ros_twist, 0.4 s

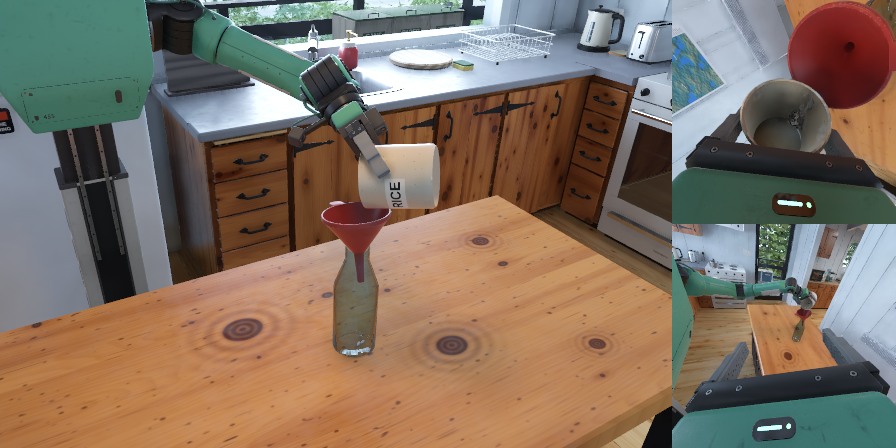R 367 -226 1464, 36 90 -22, 89 -27 35, 110. L 807 356 1267, 84 7 -53, -47 59 -66, 99. Camera 1466 -109 1646, -75 43 -50, 49 87 2

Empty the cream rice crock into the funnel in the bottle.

right_twist: {linear: {x: 0.000, y: 0.000, z: 0.000}, angular: {x: 0.00, y: 0.00, z: 0.00}}
right_gripper: {position: 0.110}
left_twist: {linear: {x: 0.029, y: -0.028, z: 0.001}, angular: {x: -0.21, y: -0.21, z: -0.04}}
left_gripper: {position: 0.089}
